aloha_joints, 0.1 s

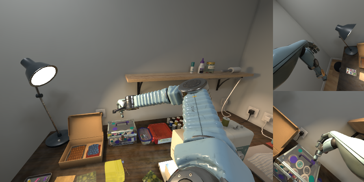R joints 54 100 -68 94 37 -38 85, 566 -585 237, 14 -10 -99, 81 -57 17, 42, tips 16 57 127, 25 116 127, 6 116 127, -11 117 122, -28 119 106. L joints 128 33 -57 56 69 -98 48, 599 -27 644, 0 0 -100, -100 0 0, 108, tips 16 -23 126, 25 -155 127, 6 -155 127, -11 -156 122, -28 -156 103. Torso joints 380. Camera 101 -78 630, 52 -79 -33, -83 -55 0
[2.241, 0.582, -0.989, 0.984, 1.204, -1.711, 0.831, 1.00, 0.016, -0.023, 0.126, 0.025, -0.155, 0.127, 0.006, -0.155, 0.127, -0.011, -0.156, 0.122, -0.028, -0.156, 0.103, 0.941, 1.747, -1.188, 1.640, 0.644, -0.670, 1.475, 0.39, 0.016, 0.057, 0.127, 0.025, 0.116, 0.127, 0.006, 0.116, 0.127, -0.011, 0.117, 0.122, -0.028, 0.119, 0.106, 0.380]

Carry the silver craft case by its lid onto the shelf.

[2.241, 0.581, -0.989, 0.983, 1.204, -1.712, 0.830, 1.00, 0.016, -0.023, 0.126, 0.025, -0.155, 0.127, 0.006, -0.155, 0.127, -0.011, -0.156, 0.122, -0.028, -0.156, 0.103, 0.888, 1.686, -1.189, 1.589, 0.543, -0.646, 1.558, 0.34, 0.016, 0.061, 0.128, 0.025, 0.114, 0.127, 0.006, 0.114, 0.127, -0.011, 0.116, 0.122, -0.028, 0.119, 0.106, 0.380]
